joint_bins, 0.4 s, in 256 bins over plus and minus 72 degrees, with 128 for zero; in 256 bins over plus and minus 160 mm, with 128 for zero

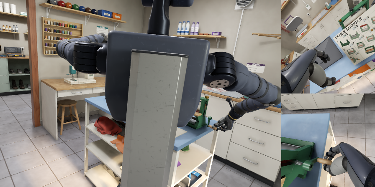R joints 52 65 -79 60 115 -38 47, 566 -482 36, 16 74 -65, 55 -61 -56, 13, tips 15 33 124, 23 61 125, 6 61 125, -10 43 56, -22 42 51. L joints 91 40 -75 65 97 -70 -22, 680 234 340, 0 0 -100, -71 71 0, 56, tips 15 -11 124, 23 -83 125, 7 -83 125, -10 -40 66, -21 -39 60. Torso joints 812. Base. Camera -560 34 499, 97 0 -24, 3 -99 10

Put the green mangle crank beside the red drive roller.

129 128 127 130 124 130 132 0 128 128 128 128 128 128 128 128 128 128 128 128 128 128 128 128 128 128 128 128 128 128 150 128 128 128 128 128 128 128 128 128 128 128 128 128 128 128 128 128 128 128
